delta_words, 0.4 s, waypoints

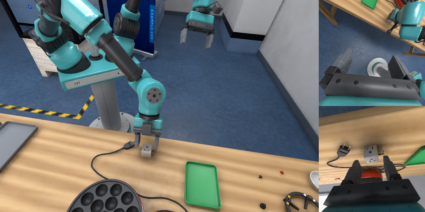R -18 507 331, -5 90 -43, 99 0 -10, 56. L 156 259 633, -11 81 -57, -99 -16 -5, 94. Camera 565, 4 69 72, 100 -5 0

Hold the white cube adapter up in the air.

R left 1 down 19 near 7 tipright 1 L right 0
